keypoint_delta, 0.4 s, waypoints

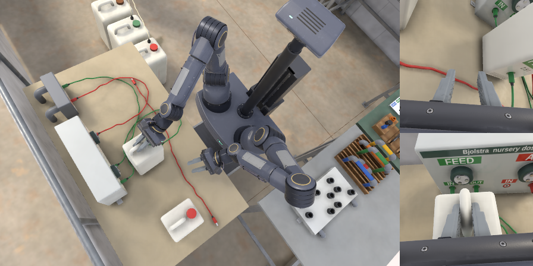R -100 1018 290, -57 69 -46, -62 1 78, 16. L 140 1130 238, -79 59 -17, -53 -51 68, 34. Base. Camera 1238, 14 93 33, 99 -15 0

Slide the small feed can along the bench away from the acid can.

R501500499488500513508499489 L500500501 B500500500
